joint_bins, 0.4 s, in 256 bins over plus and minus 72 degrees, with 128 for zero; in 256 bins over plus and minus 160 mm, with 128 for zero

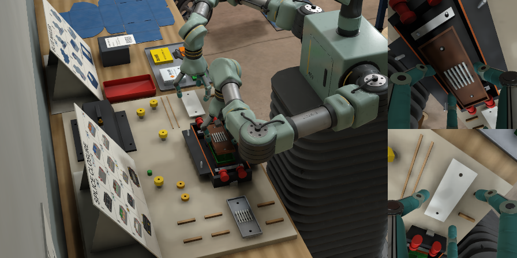R joints 101 58 -105 119 -118 98 31, 424 -285 78, 0 0 -100, -100 0 0, 90, tips 0 -53 147, 46 27 147, -46 27 146. L joints 85 14 -81 111 -135 123 54, 408 2 99, 1 1 -100, 100 0 1, 69, tips 0 48 147, 33 -20 146, -35 -21 146. Torso joints 318. Base. Camera 851 1388 1291, -19 -76 -62, -96 26 -2

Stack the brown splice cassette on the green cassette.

128 128 128 128 128 128 128 163 128 128 128 128 128 128 128 128 128 122 128 127 128 122 127 127 96 128 128 128 128 128 128 128 128 128 129 128 128 128
